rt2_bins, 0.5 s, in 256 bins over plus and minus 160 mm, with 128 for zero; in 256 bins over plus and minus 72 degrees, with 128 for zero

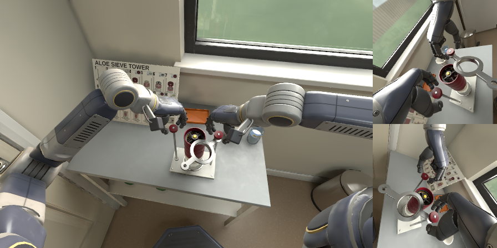R 398 -138 244, -1 -1 -100, 81 59 -1, 38, tips 16 21 124, 24 73 125, 7 74 126, -10 41 59, -22 40 54. L 441 7 246, 0 0 -100, -52 86 0, 38, tips 14 -20 124, 24 -75 126, 6 -73 124, -10 -41 59, -22 -40 53. Base. Head -5 52. Camera 107 -8 683, 62 -5 -78, -9 -100 0

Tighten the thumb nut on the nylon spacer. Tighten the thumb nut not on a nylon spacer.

0 129 128 129 128 127 162 152 127 128 128 128 127 128 128 128 128 128 129 131 127 128 129 129 128 128 128 127 162 152 128 127 128 128 128 128 128 130 128 128 128 132 128 128 129 128 128 128 128 128
